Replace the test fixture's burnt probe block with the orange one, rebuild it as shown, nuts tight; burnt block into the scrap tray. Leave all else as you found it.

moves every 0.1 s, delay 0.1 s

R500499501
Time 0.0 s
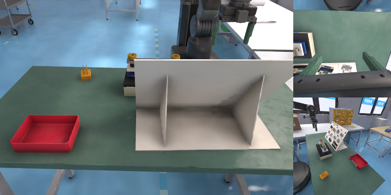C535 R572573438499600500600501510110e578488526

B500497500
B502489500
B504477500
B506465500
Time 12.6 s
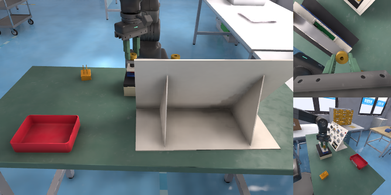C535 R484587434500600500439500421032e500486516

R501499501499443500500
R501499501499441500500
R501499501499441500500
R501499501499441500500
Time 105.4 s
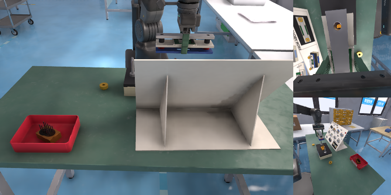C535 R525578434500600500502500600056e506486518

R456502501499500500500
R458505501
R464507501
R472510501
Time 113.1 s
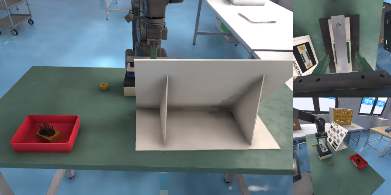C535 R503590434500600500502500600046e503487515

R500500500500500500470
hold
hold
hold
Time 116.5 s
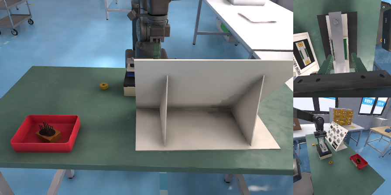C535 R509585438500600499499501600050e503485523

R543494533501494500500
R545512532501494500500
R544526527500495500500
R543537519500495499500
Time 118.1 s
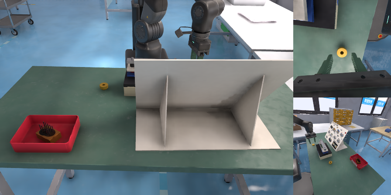C535 R549610456500600500481500598050e517488515

R500520500
R500518500
R500512501
R500506501
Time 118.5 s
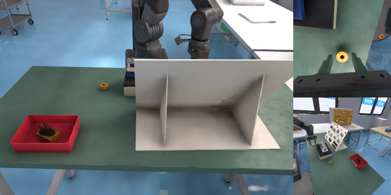C535 R549617456500600500481500598050e521490510

hold
hold
R499500500500500500472
hold
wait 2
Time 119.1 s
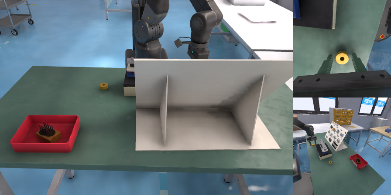C535 R549618456500600500481500598044e522490510

hold
hold
hold
hold
R499492500500497500500
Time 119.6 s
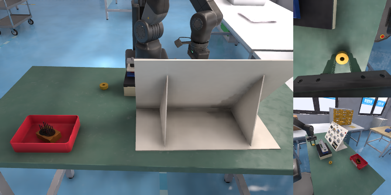C535 R549618456500600500481500598032e522490510

R498482499500493500500
R492468494500482500500
R485457489500471500500
R479449484500464499500
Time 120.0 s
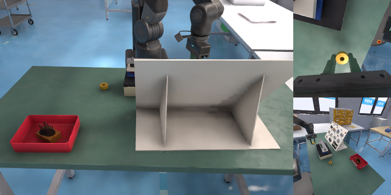C535 R545603452500600500451500587032e514487516

R476447481500460500500
R472450477499458500500
R469457473499456500500
R466472470500457501500
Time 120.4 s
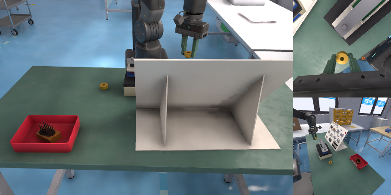C535 R535585444501600500413501549032e506486522

R467488470500460501500
R476500478499468500500
R486504487499477500500
R494503495499488501500
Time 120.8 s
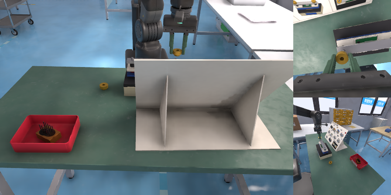C535 R524583434501600500400501503032e506486517

R498501499
hold
R500500501500500500500
hold
R500502501
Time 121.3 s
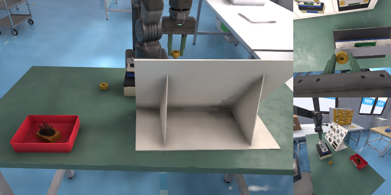C535 R524583434500600500400500499032e507486517

R500504501
R500505501
R500505501
hold
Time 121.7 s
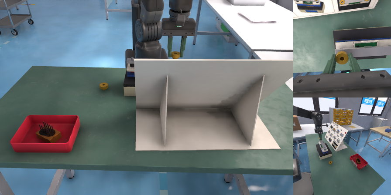C535 R524586434500600499400500499032e507487516

hold
R499500501500524500500
R499500501500548500500
R500500501500558500500
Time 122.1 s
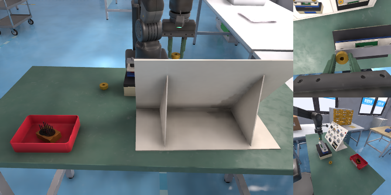C535 R524586434500600499403500523032e507487516

R500500501500559499500
R500500501500559499500
R500500500500559499500
R500500500500559499500
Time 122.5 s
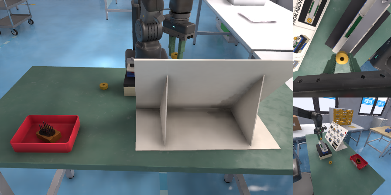C535 R524586434499600500455500589032e507487516

R500500500500559499500
R499500500500558499500
R499500500500558499500
R499500500500559500500
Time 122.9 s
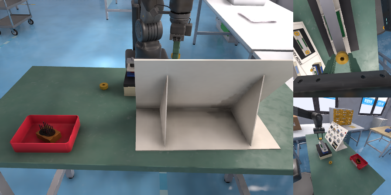C535 R524586434500600500549500587032e507487516

R499500500500559500500
R499500500500559499500
R499500500500559499500
R499500500500559500500
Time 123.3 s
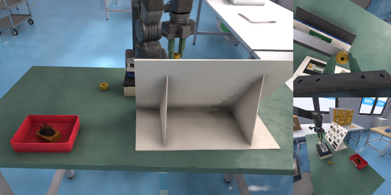C535 R524586434500600500596500529032e507487516

R499500500500558499500
R499500500500558499500
R499500500500559499500
R499500500500559499500
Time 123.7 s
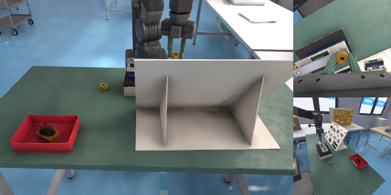C535 R524586434500600500584500446032e507487515

R499500501500559499500
R499500501500559499500
R499500501500558499500
R499500501500558500500
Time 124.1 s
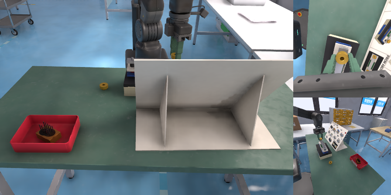C535 R524586434500600500501500400032e507487516

R499500501500555500510
R499500501500535500509
R499500501500513500500
hold
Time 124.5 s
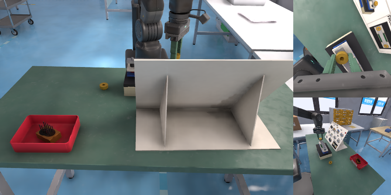C535 R524586434500600500451500413032e507487516

hold
hold
hold
hold
R500499500500475500500
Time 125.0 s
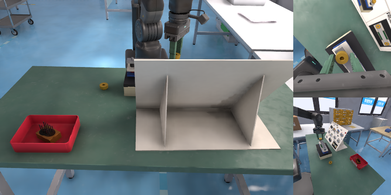C535 R523586434500600500450500413041e507487516

R500499500500451500500
R500500500500442500500
R499500501500442500500
R499500501500442500500
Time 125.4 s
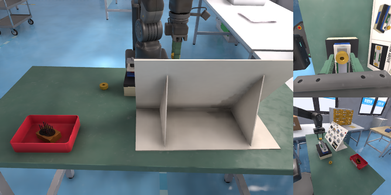C535 R523586434500600500537500407041e507487516

R500499501500441500500
R500499500500441500500
R500499500500441500500
R500500500500442500500
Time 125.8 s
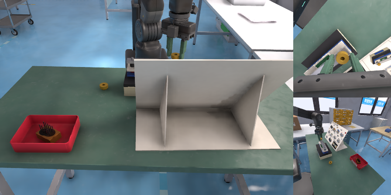C535 R524586434500600500591500459041e507487516

R500500501500442500500
R500500501500441500500
R500499501500441500500
R500499500500442500500
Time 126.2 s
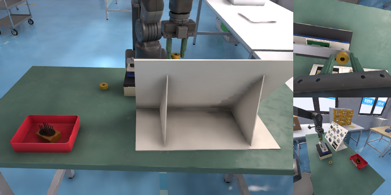C535 R524586434500600500585500552041e507487516

R499500500500442500500
R499500500500441500500
R500499501499441500500
R500499501499441500500
